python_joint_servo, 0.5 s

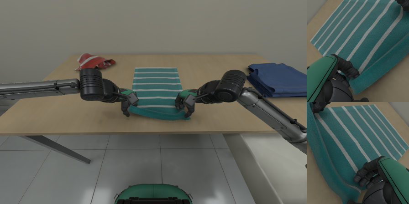R joints 47 51 -36 131 51 -84 33, 455 -129 833, -9 1 -100, 90 42 -8, 35, tips 15 22 124, 21 72 125, 4 72 125, -13 73 122, -27 75 109. L joints 110 57 -103 130 61 -62 59, 460 99 833, -9 1 -100, -92 38 8, 37, tips 14 -22 124, 20 -69 124, 4 -79 126, -12 -72 122, -27 -75 109. Torso joints 160. Base. Head 0 35. Camera 189 0 1197, 66 0 -75, 0 -100 0
right.servo_j([0.816, 0.894, -0.630, 2.295, 0.894, -1.470, 0.573])
right.gripper.move(0.035)
right.move_thumb(0.015, 0.022, 0.124)
right.move_index(0.021, 0.072, 0.125)
right.move_middle(0.004, 0.072, 0.125)
right.move_ring(-0.013, 0.073, 0.122)
right.move_little(-0.027, 0.075, 0.109)
left.servo_j([1.915, 1.000, -1.790, 2.263, 1.068, -1.080, 1.029])
left.gripper.move(0.037)
left.move_thumb(0.014, -0.022, 0.124)
left.move_index(0.020, -0.069, 0.124)
left.move_middle(0.004, -0.079, 0.126)
left.move_ring(-0.012, -0.072, 0.122)
left.move_little(-0.027, -0.075, 0.109)
torso.move(0.160)
base.move(0.000, 0.000, 0.000)
head.move(0.000, 0.612)

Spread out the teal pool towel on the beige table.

right.servo_j([0.866, 0.905, -0.583, 2.307, 0.981, -1.481, 0.496])
left.servo_j([1.967, 1.049, -1.753, 2.283, 1.158, -1.049, 0.878])
left.gripper.move(0.035)
left.move_thumb(0.015, -0.022, 0.124)
left.move_index(0.021, -0.073, 0.126)
left.move_middle(0.004, -0.071, 0.125)
